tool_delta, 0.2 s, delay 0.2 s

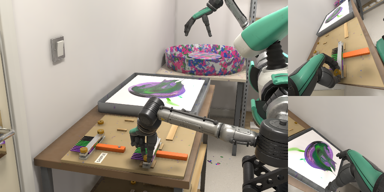R 271 243 1681, 0 100 0, -96 0 26, 96, tips 15 -12 123, 21 106 124, 4 106 125, -13 107 122, -28 104 102. L 11 527 954, 0 100 -1, 21 -1 -98, 17, tips 15 -31 124, 24 -62 125, 5 -64 125, -10 -43 56, -22 -42 51. Base. Camera 577, 0 32 95, 100 0 0

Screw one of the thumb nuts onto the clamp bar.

R500500500 L499501499500500609485t499488496i499507498m501508497r500500500l501501501 B500500500
